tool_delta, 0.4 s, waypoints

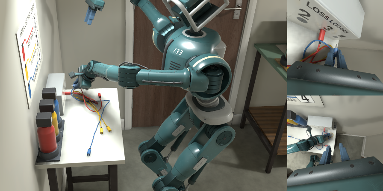R -247 606 1616, -35 92 -17, -44 0 90, 27. L -306 901 1505, -54 71 44, -11 -58 80, 12. Base. Camera 966, 2 53 84, 100 -3 0

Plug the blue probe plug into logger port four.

L498499513500499501488 B500500500
